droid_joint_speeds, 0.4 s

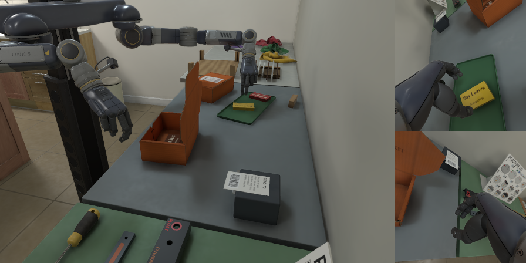R joints 66 98 -87 117 68 -67 58, 474 -231 169, 0 0 -100, 100 -1 0, 28, tips 15 25 124, 24 68 125, 6 69 125, -10 41 66, -22 39 60. L joints 62 84 -82 41 117 -86 -85, 533 465 103, 0 -1 -100, -47 88 -1, 74, tips 15 -2 124, 24 -91 125, 6 -91 125, -10 -40 66, -21 -39 60. Torso joints 572. Base. Camera 1030 -653 539, -49 72 -48, 83 56 -1

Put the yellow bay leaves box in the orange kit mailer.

[0.00, 0.00, 0.00, 0.00, 0.00, 0.00, 0.00, 0.71, 0.000, 0.000, 0.000, 0.000, 0.000, 0.000, 0.000, 0.000, 0.000, 0.000, 0.000, 0.000, 0.000, 0.000, 0.000, -0.04, 0.00, 0.01, -0.07, 0.00, -0.03, -0.05, 0.22, 0.000, 0.000, 0.000, 0.000, 0.000, 0.000, 0.000, 0.000, 0.000, 0.000, 0.000, 0.000, 0.000, 0.000, 0.000, 0.000, 0.000, 0.000, 0.000]
